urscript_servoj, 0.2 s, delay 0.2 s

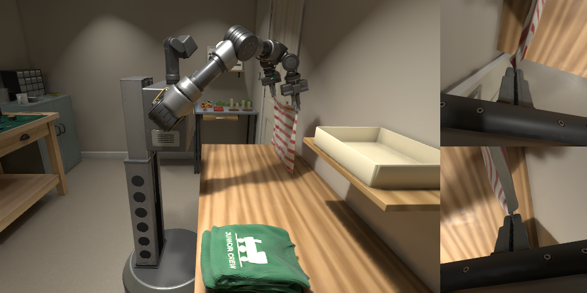R joints 137 -8 -132 68 -56 45 -105, 629 -28 358, 27 2 -96, 96 6 27, 3. L joints 142 34 -136 83 -71 32 -135, 604 390 359, 27 2 -96, -96 -6 -27, 3. Torso joints 678. Base. Camera 278 -1145 566, 0 94 -34, 100 1 2
servoj([2.3869, -0.1315, -2.2955, 1.1833, -0.9811, 0.7884, -1.8386]) # right
rq_move(249) # right
servoj([2.4790, 0.5871, -2.3713, 1.4423, -1.2411, 0.5498, -2.3489]) # left
rq_move(249) # left
set_torso([0.678])
set_base([0.000, 0.000, 0.0000])

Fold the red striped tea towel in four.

servoj([2.3869, -0.1329, -2.2964, 1.1803, -0.9807, 0.7887, -1.8388]) # right
rq_move(246) # right
servoj([2.4804, 0.5892, -2.3705, 1.4456, -1.2406, 0.5468, -2.3477]) # left
rq_move(255) # left
